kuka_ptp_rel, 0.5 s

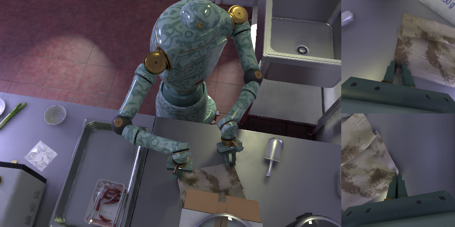R joints 72 63 -59 102 102 -112 112, 534 -399 33, 15 -14 -98, -66 -75 1, 2. L joints 82 -13 -80 58 58 -79 78, 627 -163 16, 56 -22 -80, -34 -94 2, 18. Torso joints 217. Camera 859 -616 1409, -40 24 -89, 56 83 -3

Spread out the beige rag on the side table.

R: PTP_REL {A1 0.00, A2 0.06, A3 0.01, A4 0.05, A5 0.02, A6 0.01, A7 -0.01}
R: GRIP(3.1)
L: PTP_REL {A1 -0.02, A2 -1.84, A3 -0.13, A4 -1.66, A5 -0.63, A6 -0.19, A7 0.76}
L: GRIP(3.3)
